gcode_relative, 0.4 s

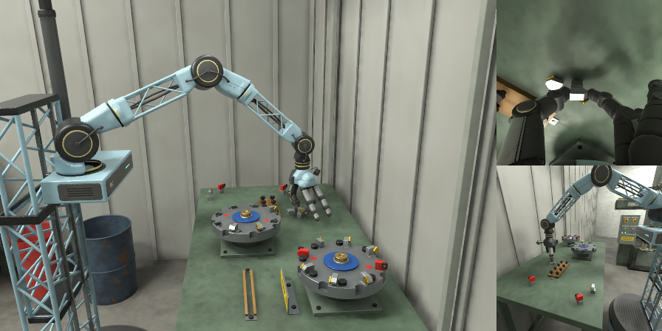R 855 203 895, 0 -1 -100, 59 -81 1, 27, tips 0 -27 175, 30 120 161, 0 24 177, -30 116 164. Base. Camera 631 -1371 1595, 0 95 -31, 100 -1 -3

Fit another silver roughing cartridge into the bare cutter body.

G91 G1 X-3.3 Y-2.1 Z36.3 A0.0 B0.0 C-1.0 S11.5
M100 (thumb) 0.0 4.8 -2.1
M100 (index) 0.0 -9.4 6.3
M100 (middle) 0.0 -5.0 -2.9
M100 (ring) 0.0 -7.1 5.9
